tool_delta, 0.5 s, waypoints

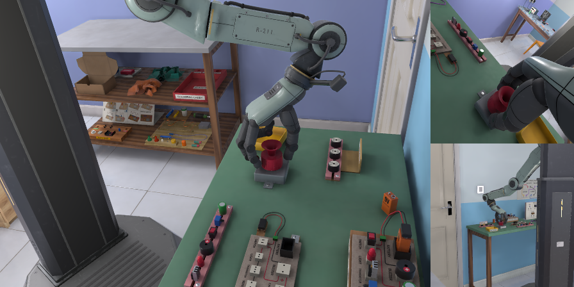R 76 478 685, 2 100 -8, -99 1 -13, 51, tips 19 21 149, 30 91 150, 8 91 150, -14 49 79. Base. Camera 529, -5 53 84, 100 10 0

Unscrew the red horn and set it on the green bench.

R500500500500500500475t500508499i500493499m500493499r500500500 B500500500
